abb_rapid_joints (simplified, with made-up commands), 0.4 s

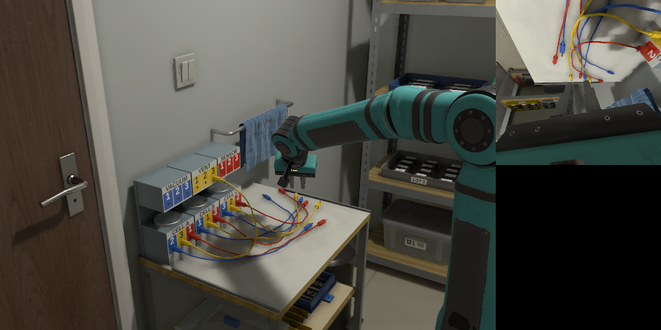R joints 4 -3 115 -32 48 64, 680 -135 155, 35 -41 -84, 77 64 0, 20. Base. Camera -283 763 769, 74 -55 -39, -61 -79 -2
MoveAbsJ [4.5,-2.6,115.4,-31.6,47.5,63.7], v10, fine, tool0;
g_MoveTo 20.5;
Set_base [0.0,0.0,0.0];

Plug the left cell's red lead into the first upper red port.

MoveAbsJ [6.8,2.2,116.9,-38.4,52.2,85.7], v200, fine, tool0;
Set_base [-0.2,0.1,0.0];
